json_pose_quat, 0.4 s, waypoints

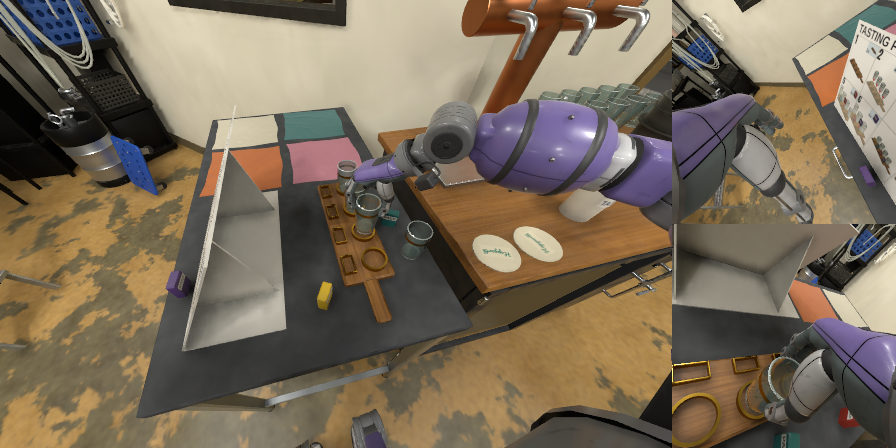R 463 -215 964, 0 0 -100, 76 65 0, 49, tips 15 13 125, 24 77 126, 6 77 125, -10 43 56. L 450 300 1183, 0 0 -100, -100 0 0, 96, tips 15 12 123, 21 -106 124, 4 -106 125, -13 -107 122. Base. Head -20 50. Camera 152 -26 1327, 61 -22 -77, -34 -94 0
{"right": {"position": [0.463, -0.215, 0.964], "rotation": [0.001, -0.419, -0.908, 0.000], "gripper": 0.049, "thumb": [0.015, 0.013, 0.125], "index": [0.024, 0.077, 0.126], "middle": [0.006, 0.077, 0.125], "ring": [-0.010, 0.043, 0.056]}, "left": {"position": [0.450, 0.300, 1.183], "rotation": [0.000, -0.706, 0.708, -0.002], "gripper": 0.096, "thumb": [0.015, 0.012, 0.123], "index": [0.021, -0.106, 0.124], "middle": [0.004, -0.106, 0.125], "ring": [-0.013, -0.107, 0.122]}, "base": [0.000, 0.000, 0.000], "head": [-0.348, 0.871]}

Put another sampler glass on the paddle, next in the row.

{"right": {"position": [0.464, -0.214, 0.960], "gripper": 0.034, "thumb": [0.017, 0.036, 0.121], "index": [0.023, 0.064, 0.124], "middle": [0.005, 0.067, 0.123], "ring": [-0.010, 0.042, 0.057]}, "head": [-0.349, 0.869]}
